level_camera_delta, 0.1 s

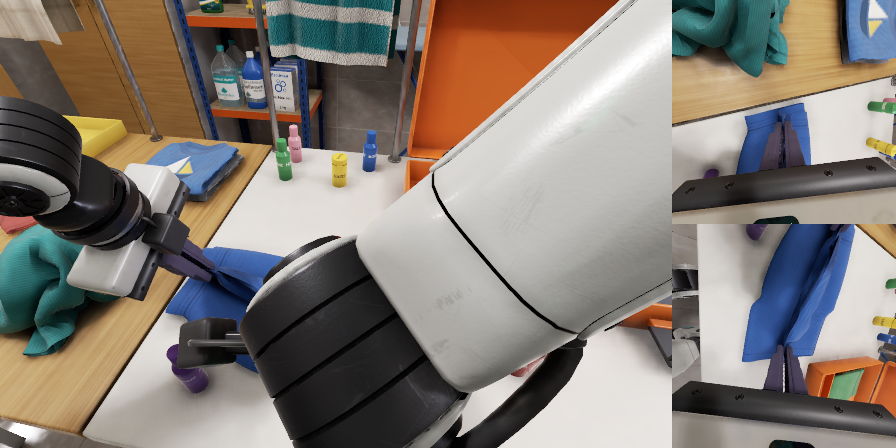R 26 332 168, 8 89 45, 15 -46 88, 4. L -191 342 282, 8 92 39, 17 -40 90, 5. Base. Head -5 42. Camera 1179, 0 67 74, 100 0 0

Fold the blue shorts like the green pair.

R499512487501500499496 L499505495501499500495 B500500500
